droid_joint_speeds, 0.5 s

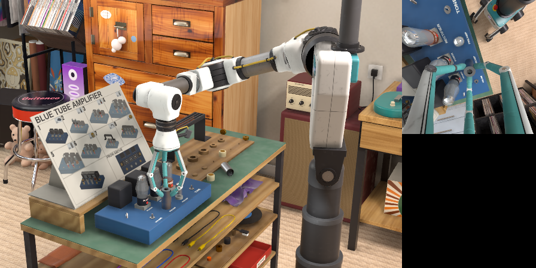R joints 67 25 -76 94 -111 94 140, 470 9 109, 0 2 -100, -28 96 2, 21, tips 0 -15 197, 14 10 198, -15 10 198. Torso joints 488. Base. Camera 148 1747 992, 12 -92 -37, -99 -13 1

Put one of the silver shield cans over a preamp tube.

[0.05, 0.00, 0.03, 0.04, 0.04, 0.06, 0.03, 0.67, 0.000, 0.000, 0.000, 0.000, 0.000, 0.000, 0.000, 0.000, 0.000, 0.000, -0.001, 0.000, 0.000]
